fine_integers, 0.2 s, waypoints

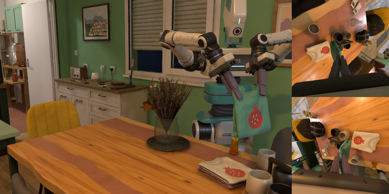R 632 -184 1135, 31 43 -85, -83 -31 -46, 8. L 577 -61 1136, 53 -15 -83, 83 31 47, 7. Base. Camera 1641 -613 1342, -98 6 -20, 6 100 0
63232,-18396,113479,-21715,13980,-421,777,57749,-6114,113581,15613,20591,2806,742,0,0,0

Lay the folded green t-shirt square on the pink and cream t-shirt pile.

63878,-19804,111885,-21791,14019,-446,352,58302,-7488,111981,15578,20601,2697,401,-14,-1,1
